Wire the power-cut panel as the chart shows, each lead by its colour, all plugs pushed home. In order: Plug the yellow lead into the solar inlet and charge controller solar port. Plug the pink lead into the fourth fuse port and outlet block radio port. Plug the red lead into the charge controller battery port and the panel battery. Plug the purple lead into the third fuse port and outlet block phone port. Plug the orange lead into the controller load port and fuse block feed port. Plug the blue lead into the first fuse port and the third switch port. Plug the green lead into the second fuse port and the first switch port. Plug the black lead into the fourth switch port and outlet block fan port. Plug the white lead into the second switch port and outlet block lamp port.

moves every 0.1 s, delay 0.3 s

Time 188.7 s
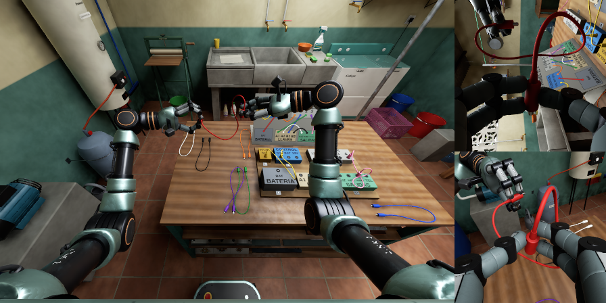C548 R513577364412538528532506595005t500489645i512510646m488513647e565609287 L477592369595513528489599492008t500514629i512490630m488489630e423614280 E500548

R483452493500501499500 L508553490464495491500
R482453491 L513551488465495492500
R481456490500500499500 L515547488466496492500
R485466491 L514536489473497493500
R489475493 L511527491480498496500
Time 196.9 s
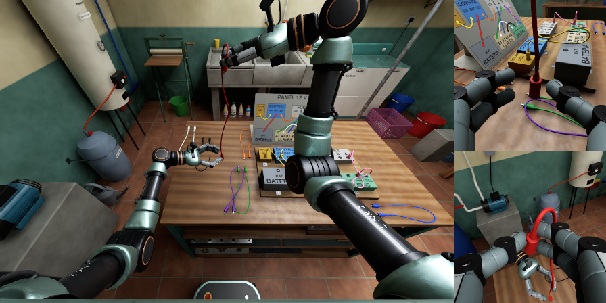C548 R499538359413541529534506594005t500489645i512510646m488513647e550584304 L488641369592525531530508405032t500525646i512477646m488476646e436622271 E500548

L504500499t500495500
Li500504501m500504501
Lt500496500i500504500m500504500
Lt500496500i500505500m500505500
Lt500496500i500505500m500505500
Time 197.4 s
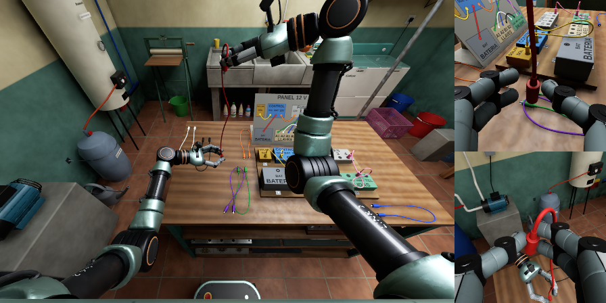C548 R499538359413540529534506594005t500489645i512510646m488513647e549584304 L491642369590532531530508405022t500520645i512481646m488481646e438622271 E500548

Lt500496500i500505500m500505500
Lt500496500i500505500m500505500
Lt500496500i500505500m500505500
Lt500501500i500505500m500500499
Lt500497499i500502499m500503499
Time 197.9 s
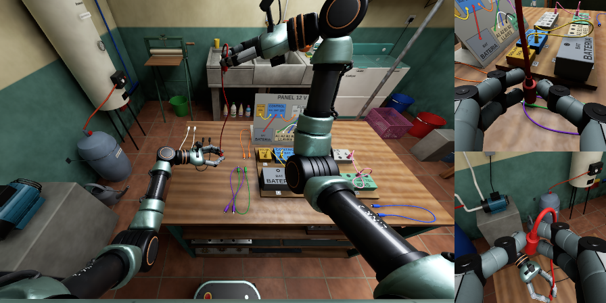C548 R499538359413541529534506594005t500489645i512510646m488513647e550584304 L492642369590532531530508405011t500514645i512487647m488486647e439622271 E500548

Lt500493497i500504498m500506498
Lt500489495i500505497m500508497
Lt500492497i500504498m500506498
Lt500492497i500505498m500507497
hold
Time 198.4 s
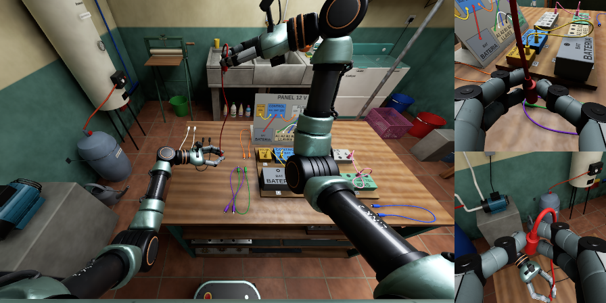C548 R499538359413541529534506594005t500489645i512510646m488513647e550584304 L492642369590532531530508405007t500513645i512490647m488488647e439622271 E500548

hold
R505511505t500515492i500489495m500486494 L497493501t500488495i500508497m500511496
R510524513t500518491i500487494m500484493 L493486503t500486494i500510496m500513495
R515536521500501500500 L490479505t500485493i500511495
R517543525501502500500 L489474506501500501500t500485493i500511495
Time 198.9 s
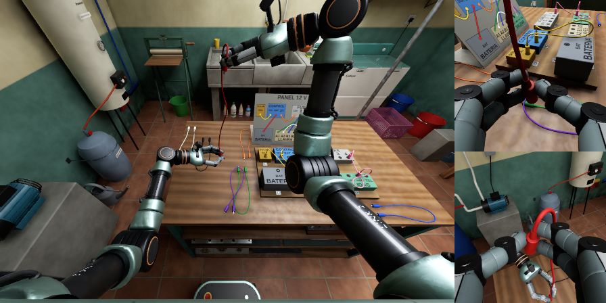C548 R500540360413541529534506594005t500489645i512509646m488513647e551585304 L491641370590532531530508405006t500512645i512490646m488488647e439622271 E500548

R516549526501504500500 L491470506501500502500t500485493i500511495m500514494
R514549525502505500500 L493470505501500503500
R512550523503507499500 L496469504501499504500t500484493i500511495
R511550521503508498500 L499469504502498505500t500484492
R508552520504509497500 L502469504502497506500
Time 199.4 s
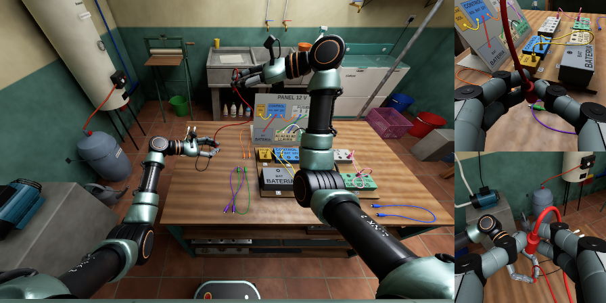C548 R507561372414540532537505593004t500490645i512509646m488513647e556594299 L486630372589533532530509405005t500511645i512492646m488488647e435620274 E500548

R507551519505510496500 L504470504502497506500t500484492i500512495m500515494
R505554517505511494500 L505469504503496506500
R503552515505511493500 L505470504503495506500
R502541510505509494500 L504476503503495504500
R501529506504507495500 L503482501502496503500
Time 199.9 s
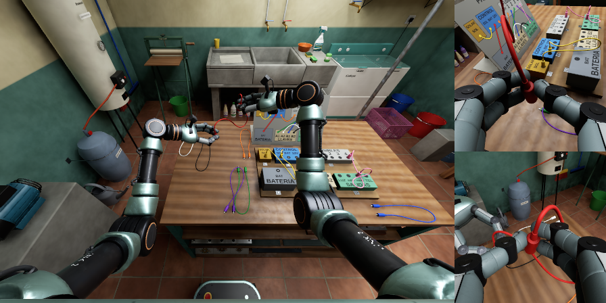C548 R512592385424542550553496585004t500490645i512509646m488513647e556609288 L487613376583542538534516407004t500511645i512492646m488488647e438617279 E500548

R500514502 L501490500
R499503500501502498500 L500496499501499500500
R500499499 L500499499
hold
L501499499500500500500
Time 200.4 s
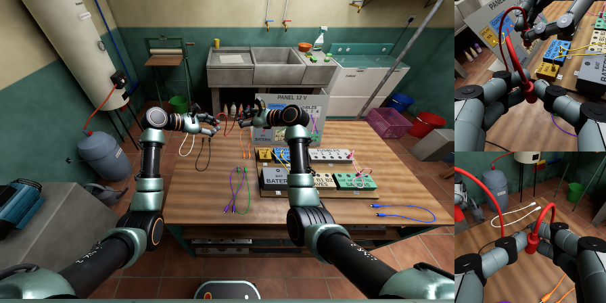C548 R513606389433545559560487579004t500490645i512509646m488513647e553614282 L488605377578544544538521410004t500511645i512492646m488488647e441616281 E500548

B500495500
B500485500
B500473501
R505499499500500501500 B500461501
L507498498 B500451501
